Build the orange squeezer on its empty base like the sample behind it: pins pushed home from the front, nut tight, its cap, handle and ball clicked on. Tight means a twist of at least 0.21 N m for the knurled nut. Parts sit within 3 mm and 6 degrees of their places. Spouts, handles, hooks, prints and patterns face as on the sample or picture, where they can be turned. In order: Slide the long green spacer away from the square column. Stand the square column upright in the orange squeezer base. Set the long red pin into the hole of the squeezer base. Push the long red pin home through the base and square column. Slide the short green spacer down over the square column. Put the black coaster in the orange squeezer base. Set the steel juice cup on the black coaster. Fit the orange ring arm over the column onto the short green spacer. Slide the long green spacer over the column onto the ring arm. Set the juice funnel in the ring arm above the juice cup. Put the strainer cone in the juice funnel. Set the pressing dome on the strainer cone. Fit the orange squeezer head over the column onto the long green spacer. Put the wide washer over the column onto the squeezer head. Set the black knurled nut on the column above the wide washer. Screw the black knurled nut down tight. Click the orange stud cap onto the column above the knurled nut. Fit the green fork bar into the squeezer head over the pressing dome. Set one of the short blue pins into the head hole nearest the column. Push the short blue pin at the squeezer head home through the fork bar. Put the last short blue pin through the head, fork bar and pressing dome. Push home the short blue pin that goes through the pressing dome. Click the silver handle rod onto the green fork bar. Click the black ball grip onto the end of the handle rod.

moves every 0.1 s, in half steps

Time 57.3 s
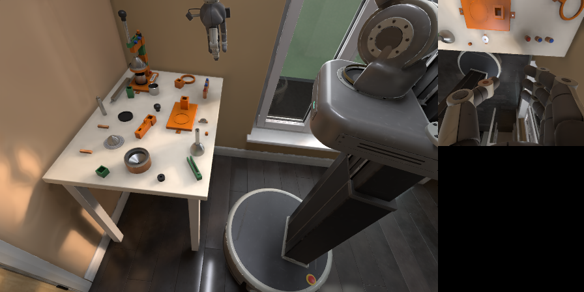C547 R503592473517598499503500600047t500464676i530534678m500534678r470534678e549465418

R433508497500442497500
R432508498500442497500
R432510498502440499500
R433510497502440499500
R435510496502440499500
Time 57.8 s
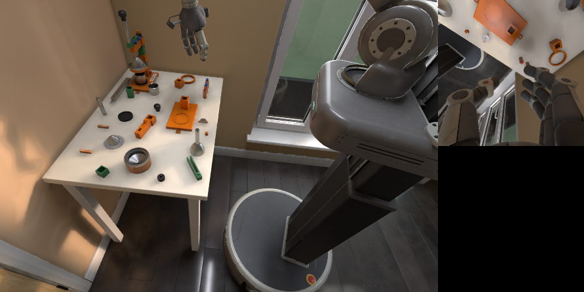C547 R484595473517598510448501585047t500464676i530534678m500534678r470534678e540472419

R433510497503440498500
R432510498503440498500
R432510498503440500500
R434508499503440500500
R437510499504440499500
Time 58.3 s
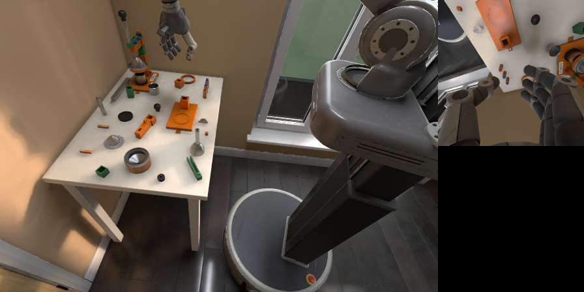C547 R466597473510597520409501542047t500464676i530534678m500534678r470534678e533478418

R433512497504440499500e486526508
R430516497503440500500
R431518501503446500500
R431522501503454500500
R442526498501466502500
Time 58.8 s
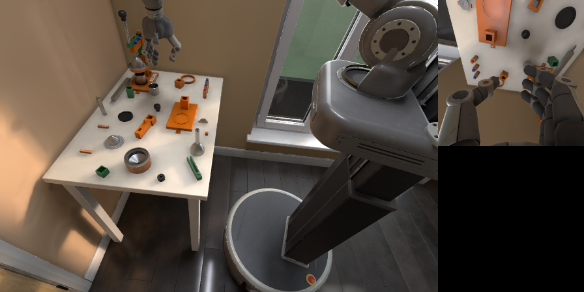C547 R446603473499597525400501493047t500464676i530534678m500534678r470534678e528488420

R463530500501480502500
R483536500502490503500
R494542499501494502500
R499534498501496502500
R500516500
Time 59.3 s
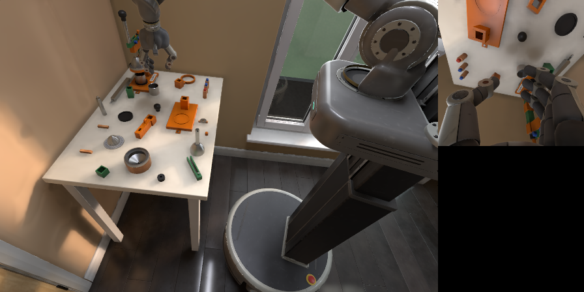C547 R442612473496597526401500484047t500464676i530534678m500534678r470534678e524496421

hold
hold
hold
hold
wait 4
R499500498
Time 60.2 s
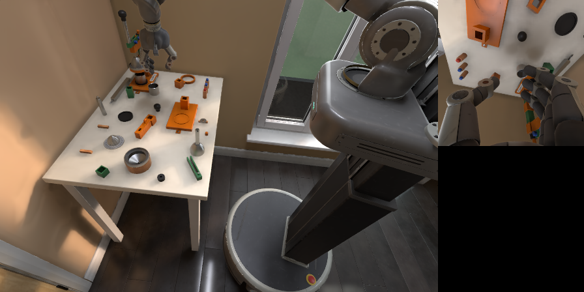C547 R443612473496596526401500484047t500464676i530534678m500534678r470534678e524496421

B500500498
R499500496 B500500497
R499500496500498500500 B501500496
R498500494 B501500495
R495500494 B501500494
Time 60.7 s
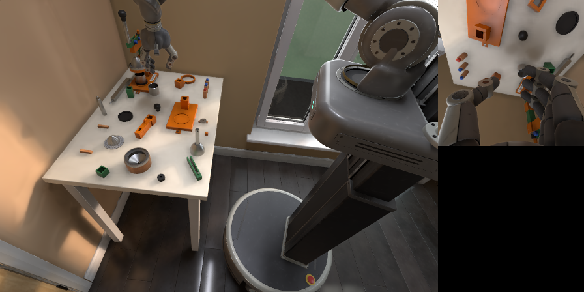C547 R443612474496596526401500485047t500464676i530534678m500534678r470534678e525496422

R494500489500498500500 B501500494
R492500486 B501500493
R491500484500498500500 B501500491
R491500484500496500500 B501500490
R491500482 B501500490
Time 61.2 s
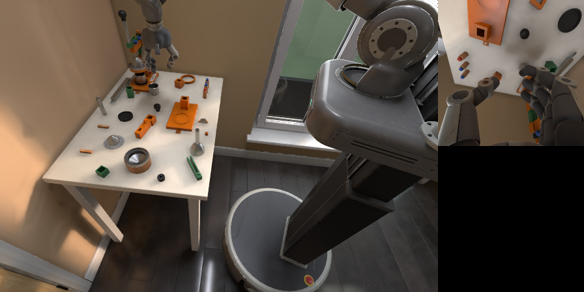C547 R444612475496596526401500485047t500464676i530534678m500534678r470534678e525495423

R488500477500496500500 B501500489
R485500474500496500500 B501500488
R485500474500496500500 B502500487
R485500474500496500500 B502500486
R483500470498494501500 B502500485
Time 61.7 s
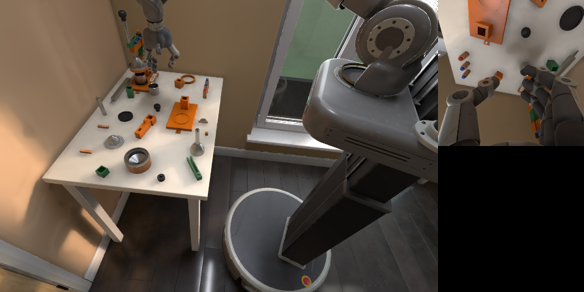C547 R445612476496596526401500486047t500464676i530534678m500534678r470534678e525494424

R481500467498494501500 B502500485
R479498465500494500500 B502500484
R478498464500494500500 B502500483
R479498461500494500500 B502500482
R479500461500494500500e487500490 B502500482
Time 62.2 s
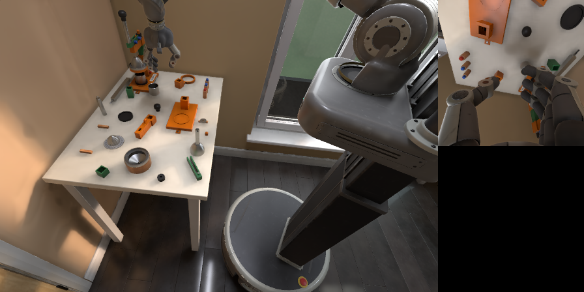C547 R446612477496596526401500487047t500464676i530534678m500534678r470534678e526493426

R476500458500492500500e489498488 B503500481
R474500455499492498500e488500487 B503500480
R472500456500492500500 B503500480
R474502455500492500500 B502500479
R473498450500492500500 B503500479
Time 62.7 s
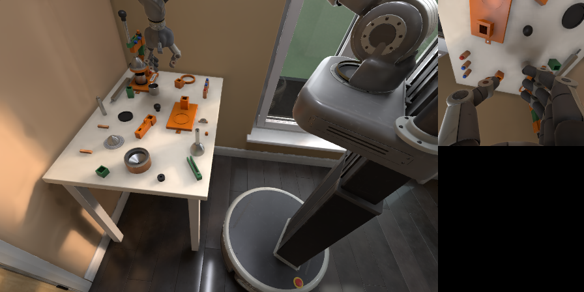C547 R447612478497597526401500487047t500464676i530534678m500534678r470534678e526493428

R473500450500492500500 B503500478
R470500450500492500500 B503500478
R470500450500492500500 B503500477
R469498448498492501500 B503500477
R469500448498490501500 B503500476
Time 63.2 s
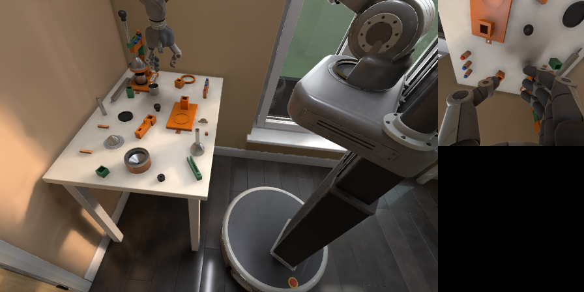C547 R447612478497597526401500488047t500464676i530534678m500534678r470534678e526491430

R467500445500490500500 B503500476
R467500445500492500500 B503500476
R466500443500490500500 B503500476
R466500443500490500500 B503500476
R466498443500490500500e484498482 B503500476
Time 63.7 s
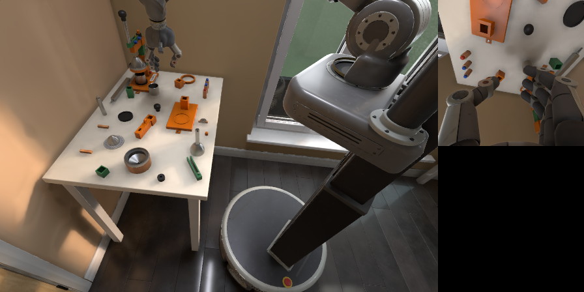C547 R447612479497597526401500488047t500464676i530534678m500534678r470534678e526490432

R467500442500490500500 B503500475
R468500444500490500500 B503500475
R466500443500490500500 B503500475
R464500442500490500500 B503500475
R464500442500490500500 B503500475
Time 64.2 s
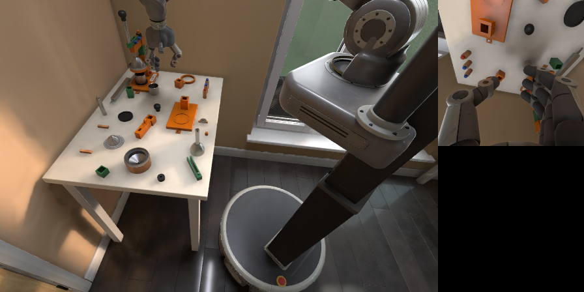C547 R447612479497596526401500488047t500464676i530534678m500534678r470534678e527489434

R464500442498490501500 B504500476
R466500441498490501500 B504500476
R466500441500490500500 B503500476
R467500442500492500500 B503500476
R466498443500492500500e483504483 B503500476
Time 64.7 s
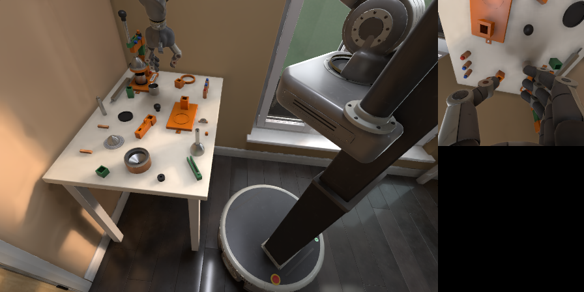C547 R447612478497596526401500488047t500464676i530534678m500534678r470534678e527489436

R465500446500490500500 B503500476
R468502447500490500500 B503500477
R467498442500490500500 B503500477
R467498445500490500500 B503500478
R468500447500490500500 B503500478
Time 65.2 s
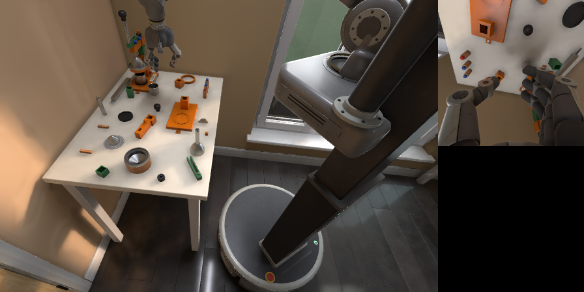C547 R447612478497596526401500487047t500464676i530534678m500534678r470534678e527489438

R469500448500492500500 B503500478
R469500448500492500500 B502500479
R469500448498490501500 B502500480
R470500450498492501500 B503500480
R471500454500492500500 B503500481
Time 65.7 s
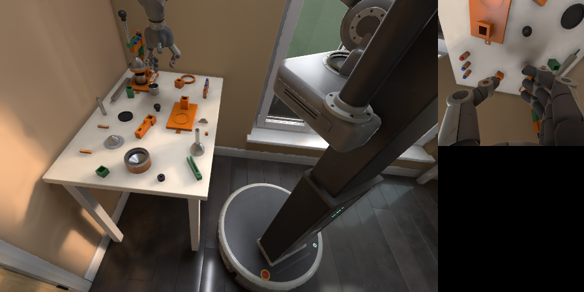C547 R446612477496597526401500487047t500464676i530534678m500534678r470534678e527488440

R472500456500492500500 B502500481
R473498453500492500500 B502500482
R475498456500492500500 B502500483
R475500459500492500500 B502500484
R476500461500494500500e488504491 B502500484
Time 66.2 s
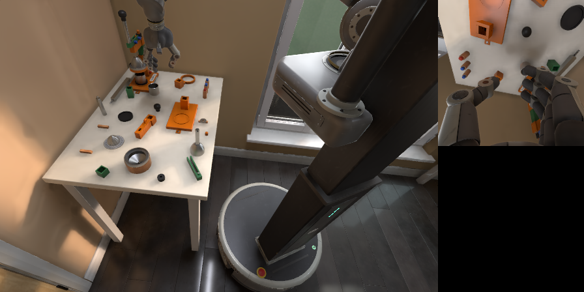C547 R445612477496597526401500486047t500464676i530534678m500534678r470534678e527488440

R477500459500494500500e488504491 B502500485
R479500465500494500500 B502500486
R479500465500494500500 B502500487
R481500467500494500500 B502500488
R482500469500494500500 B501500488
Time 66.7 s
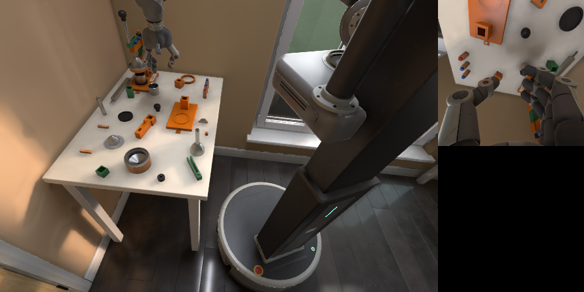C547 R445612476496596526401500486047t500464676i530534678m500534678r470534678e527489442

R483500470 B501500489
R485500474498496501500 B501500490
R485500476500494500500 B502500492
R486500478500496500500 B501500492
R486500478500496500500 B501500493
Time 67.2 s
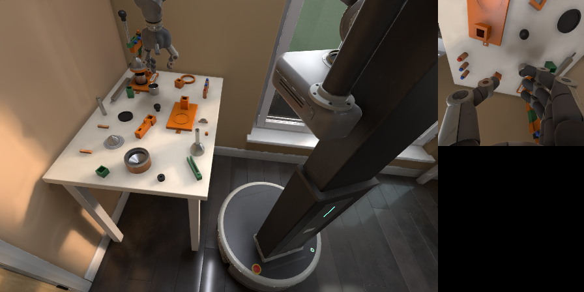C547 R444612475496597526401500485047t500464676i530534678m500534678r470534678e527489442

R490498483 B501500494
R491498484500498500500 B501500496
R492500486500498500500 B500500496
R493500488500498500500 B500500497
R496500491500498500500
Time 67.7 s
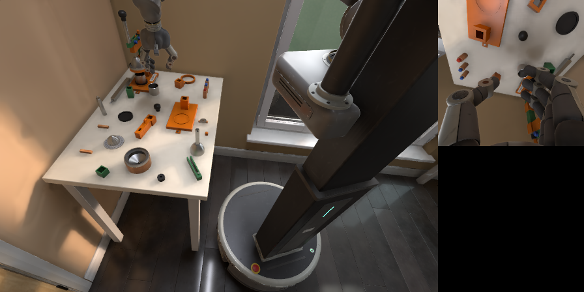C547 R443612473496597526401500485047t500464676i530534678m500534678r470534678e526489441

R496500495 B500500499
hold
R500498497 B502500500
R501500492 B503500501
R501500492 B504500500
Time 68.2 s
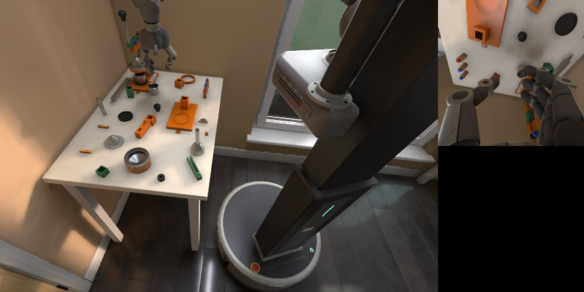C547 R443612473496597526401500484047t500464676i530534678m500534678r470534678e525489442

R503500490 B505500500
R503498488 B506500500
R505500486 B507500500
R504500485 B508500500
R504500482 B509500500
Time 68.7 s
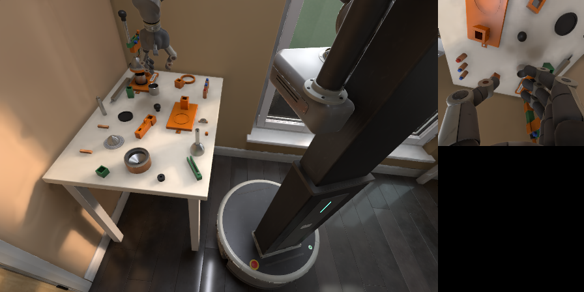C547 R442612473496596526401500484047t500464676i530534678m500534678r470534678e525487444

R507500480 B510500500
R507500480 B512500500
R506500478 B512500500
R507500475 B513500500
R507498472 B514500500
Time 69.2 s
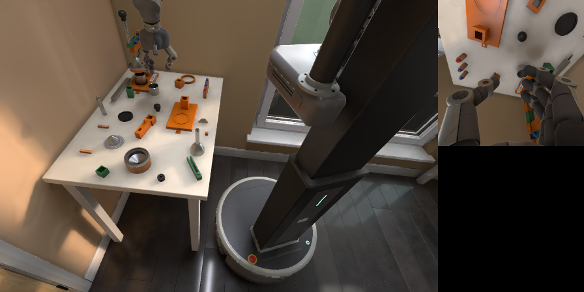C547 R442612473496596526401500484047t500464676i530534678m500534678r470534678e523484448

R509498471 B514500500
R510500473 B515500500
R510500470 B515500500
R507500470 B516500500
R509500468e502492496 B516500500
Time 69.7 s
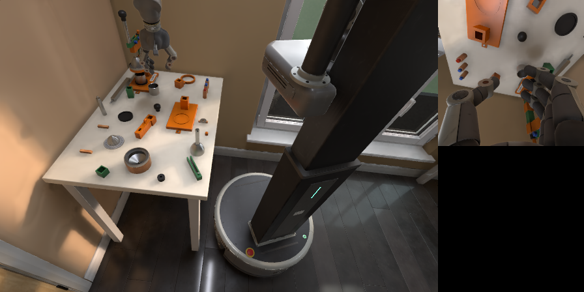C547 R443612473496596526401500484047t500464676i530534678m500534678r470534678e521481453

R509500468 B517500500
R510500470 B517500500
R509500468 B517500500
R508500467 B516500500
R508498467 B516500500
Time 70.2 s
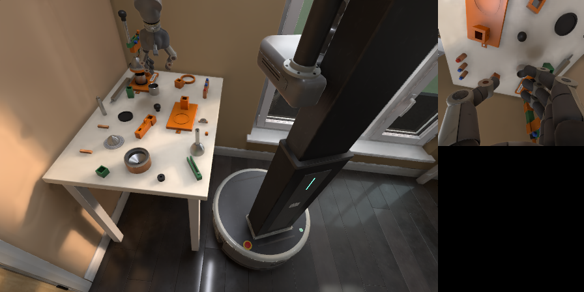C547 R442612472496597526401500484047t500464676i530534678m500534678r470534678e518478459

R509498468 B516500500
R510500470 B517500500
R509500471 B516500500
R509500471 B515500500
R509500471 B515500500
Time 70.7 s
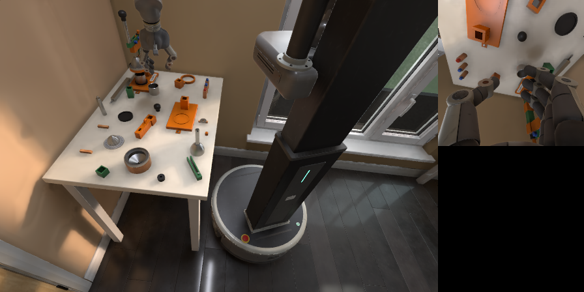C547 R443612473496597526401500484047t500464676i530534678m500534678r470534678e515476464

R507500472 B515500500
R508500474 B514500500
R508500474 B513500500
R507498475 B512500500
R507500480 B511500500
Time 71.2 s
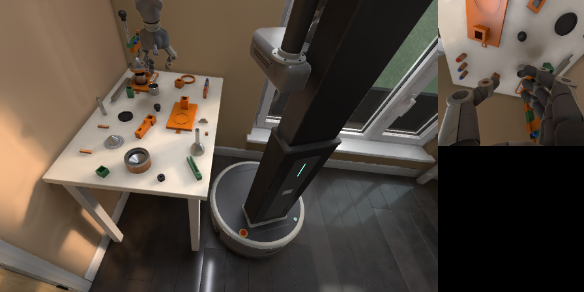C547 R442612473496596526401500484047t500464676i530534678m500534678r470534678e512474468

R506500481 B510500500
R504500482 B509500500
R505500484 B509500500
R505500486 B508500500
R504500489 B506500500
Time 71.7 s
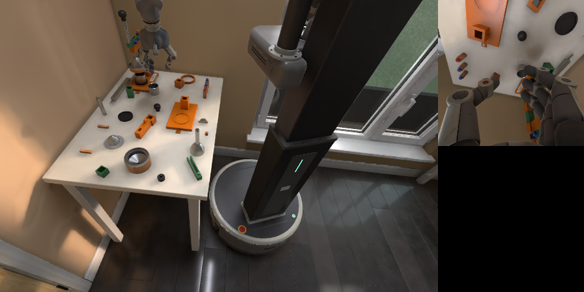C547 R442612473496597526401500484047t500464676i530534678m500534678r470534678e511473471

R503500490 B505500500
R503498490 B504500500
hold
R502500499 B501500500
hold
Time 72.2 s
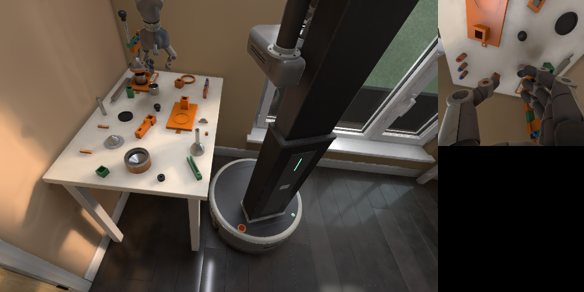C547 R443612473496597526401500484047t500464676i530534678m500534678r470534678e510472471

R502500499 B501500501
B500500502
R503498500 B500500503
R504498502 B500500504
R504500505 B501500505
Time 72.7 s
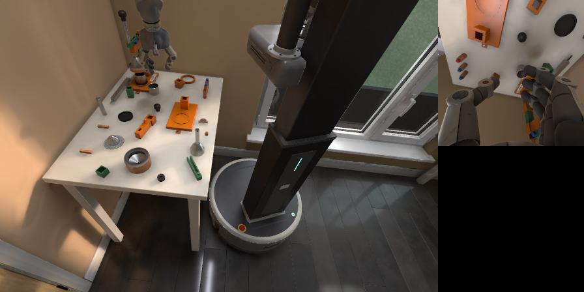C547 R443612472496597526401500483047t500464676i530534678m500534678r470534678e510472471

R503500508500502500500 B501500506
R503500508 B501500507
R506500508500502500500 B501500508
R507500510500504500500 B501500509
R507500512 B501500510
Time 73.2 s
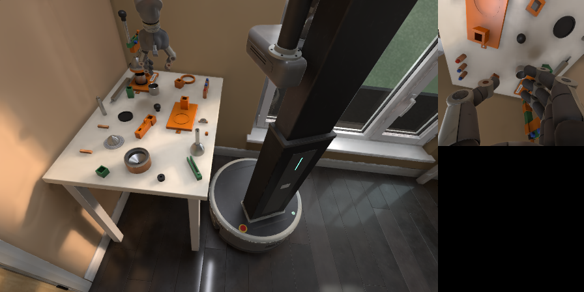C547 R442612471496597526401500483047t500464676i530534678m500534678r470534678e509472471

R506500515500504500500 B501500510
R507498517500504500500 B502500511
R509498518500504500500 B502500512
R510500517500504500500e509500516 B502500514
R511500519500504500500e509500516 B502500514
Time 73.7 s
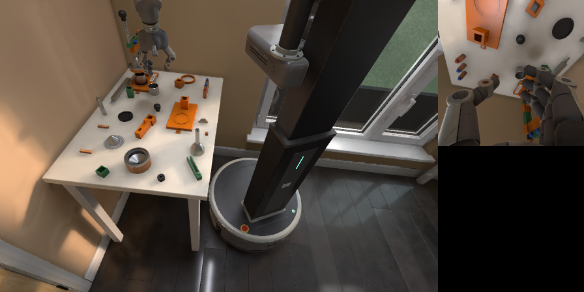C547 R442612470495597526402500482047t500464676i530534678m500534678r470534678e508471471

R511500522500506500500 B502500515
R511500524500506500500 B502500516
R512500526500506500500 B502500516
R513500528500506500500 B502500517
R516500528500506500500 B502500518
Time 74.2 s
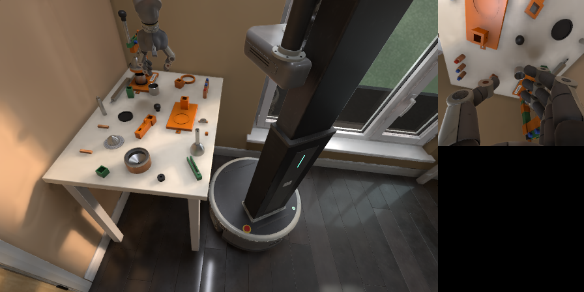C547 R441612470495597526402500482047t500464676i530534678m500534678r470534678e507471470

R516500528500506500500 B502500519
R514500529500508500500 B502500519
R515500531500508500500 B503500520
R517498533500508500500 B503500520
R515498534500508500500 B503500521
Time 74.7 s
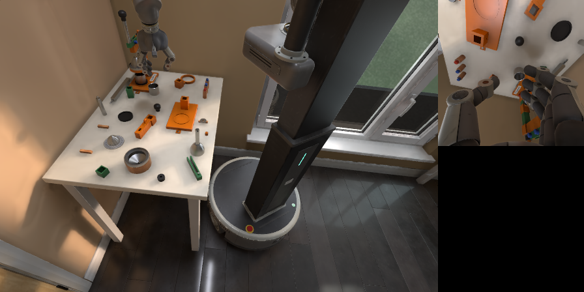C547 R441612469495597525402500481047t500464676i530534678m500534678r470534678e505469469

R516500535500508500500 B502500521
R518500534500508500500 B503500522
R519500536500508500500 B503500522
R517500537500508500500 B503500523
R519500539500510500500 B503500523
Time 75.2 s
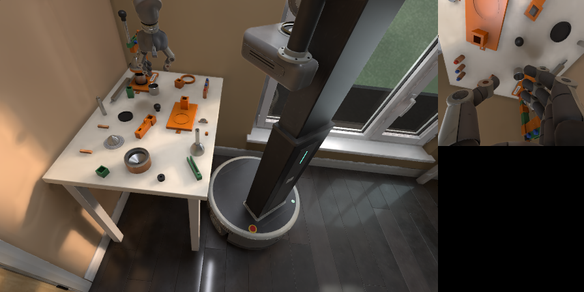C547 R441612468495597525402500480047t500464676i530534678m500534678r470534678e504468468

R519500539500510500500 B503500524
R520500540500510500500 B503500524
R520500540502508499500 B503500524
R518498541502508499500 B503500524
R518500541500510500500 B503500525
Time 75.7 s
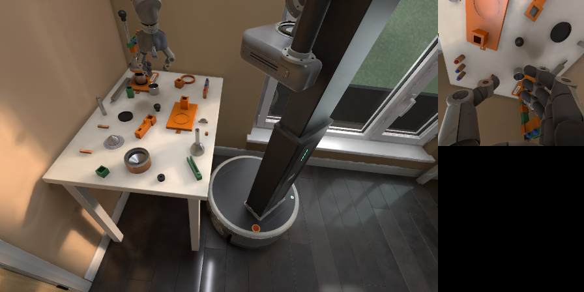C547 R441612468495597526402500480047t500464676i530534678m500534678r470534678e502467466

R520500540500510500500 B503500525
R521500542500510500500e515498524 B503500525
R521500542500510500500 B503500524
R521500545500510500500 B503500524
R519498543500510500500 B504500525
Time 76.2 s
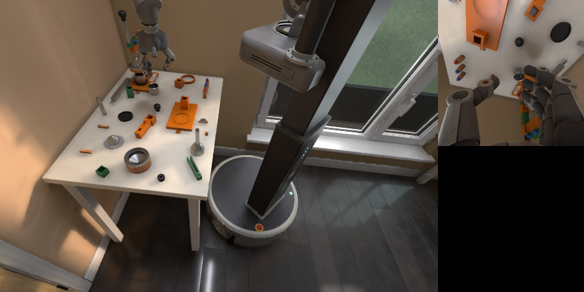C547 R441612468495597525402500480047t500464676i530534678m500534678r470534678e501465466

R520498540500510500500 B504500525
R521500542500510500500 B503500525
R521500542500510500500 B503500524
R521500542500510500500 B503500524
R519500543500510500500 B503500524
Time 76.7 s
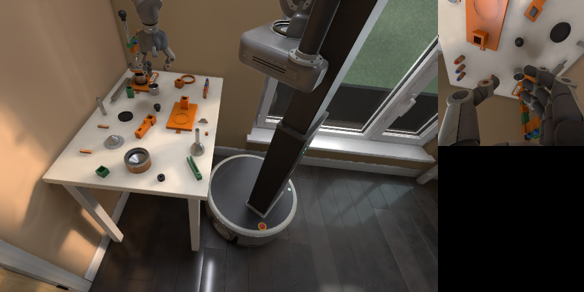C547 R441612468495597525402500480047t500464676i530534678m500534678r470534678e499464464

R519500543500510500500 B503500524
R518500541500510500500 B503500524
R520500540502510499500 B503500523
R520500540502510499500 B503500522
R518500541500510500500 B503500522
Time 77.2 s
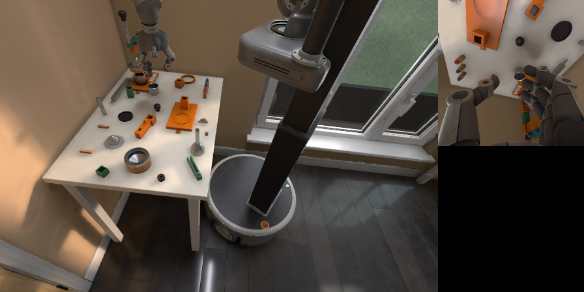C547 R441612469495596526402500481047t500464676i530534678m500534678r470534678e498463462

R517500540500508500500 B503500522
R517500537500508500500 B503500521
R517500537500508500500 B502500521
R517500537500508500500 B502500520
R518498534500508500500 B503500520
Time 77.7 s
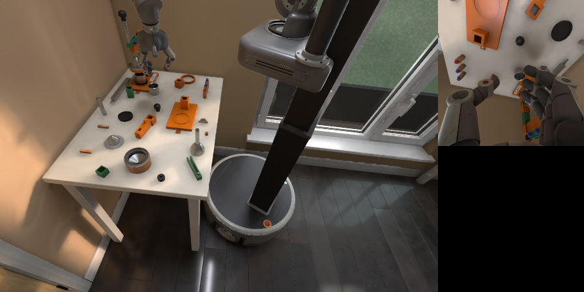C547 R442612469495597526402500481047t500464676i530534678m500534678r470534678e497461461

R516498535500508500500e509498523 B503500519
R515500534500508500500 B502500518
R515500534500508500500 B502500517
R515500531500508500500 B502500517
R514500529500508500500 B502500516
